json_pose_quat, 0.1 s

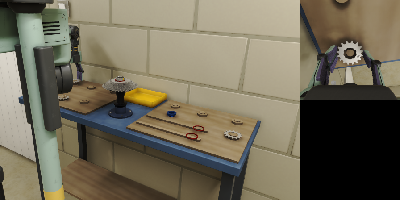R 731 453 39, 0 0 -100, -99 16 0, 67. Base. Camera -208 -580 424, 81 47 -35, 51 -86 3
{"arm": {"position": [0.731, 0.453, 0.039], "rotation": [0.000, 0.649, -0.761, 0.000], "gripper": 0.067}, "base": [0.000, 0.000, 0.000]}

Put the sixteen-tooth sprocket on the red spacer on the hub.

{"arm": {"position": [0.723, 0.435, 0.062], "rotation": [0.000, 0.659, -0.753, 0.000], "gripper": 0.058}}
